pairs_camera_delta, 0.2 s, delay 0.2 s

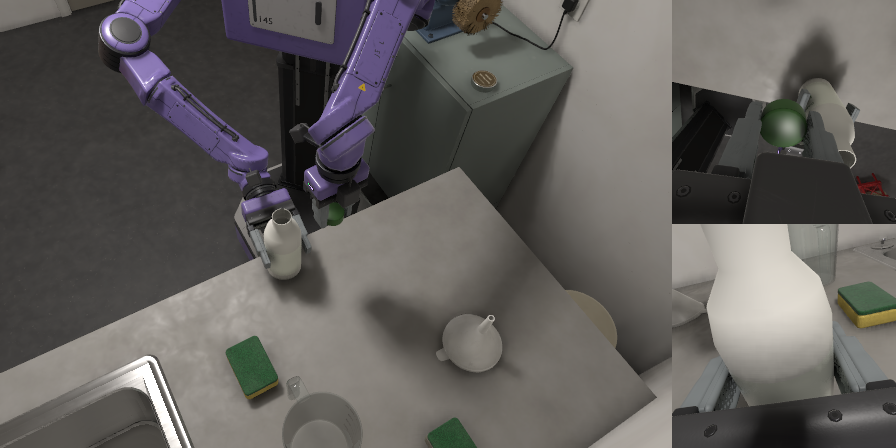R -95 56 1023, 41 86 -31, -90 33 -27, 73. L -6 -20 932, -6 54 84, -84 43 -34, 40. Camera 978, 6 -54 -84

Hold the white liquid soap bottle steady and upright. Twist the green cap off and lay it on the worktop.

R: position x=+0 y=+0 z=+0 rotation rx=+0.0 ry=+0.0 rz=+0.0 grip=-10 | L: position x=+39 y=+55 z=+84 rotation rx=-2.0 ry=+20.3 rz=+30.8 grip=-40
